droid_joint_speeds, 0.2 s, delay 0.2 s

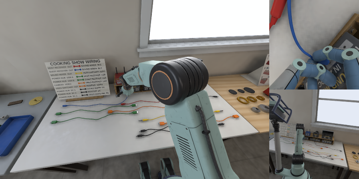R joints -20 29 91 -19 32 31, 572 186 26, 34 1 -94, 94 4 34, 14, tips 0 28 102, 9 0 130, -8 0 130. Torso joints 164. Base. Head -8 45. Camera 60 199 596, 70 -10 -71, -14 -99 0

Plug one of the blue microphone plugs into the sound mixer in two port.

[-0.01, 0.04, -0.05, -0.15, -0.04, 0.14, 1.00, 0.000, -0.005, -0.005, 0.002, 0.005, 0.003, 0.000, 0.000, 0.000, 0.000, 0.000, 0.000, 0.00, 0.00, 0.00]
